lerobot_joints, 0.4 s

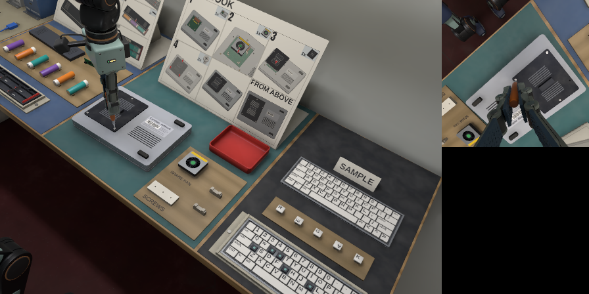R joints 22 30 25 115 -20 40 -141, 464 -14 112, -1 -1 -100, 40 91 -1, 11. Torso joints 370. Base. Camera 21 -596 739, 59 35 -73, 59 -80 9
{"j1.pos": 22.4, "j2.pos": 29.6, "j3.pos": 25.1, "j4.pos": 114.8, "j5.pos": -19.6, "j6.pos": 40.3, "j7.pos": -141.1, "grip.pos": 8, "t1.pos": 370.3, "forward.pos": 0.0, "left.pos": 0.0, "turn_left.pos": 0.0}

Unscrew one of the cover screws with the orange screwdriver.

{"j1.pos": 24.6, "j2.pos": 29.1, "j3.pos": 27.6, "j4.pos": 114.8, "j5.pos": -20.6, "j6.pos": 41.4, "j7.pos": -148.7, "grip.pos": 4, "t1.pos": 370.4, "forward.pos": -0.2, "left.pos": 0.1, "turn_left.pos": 0.0}
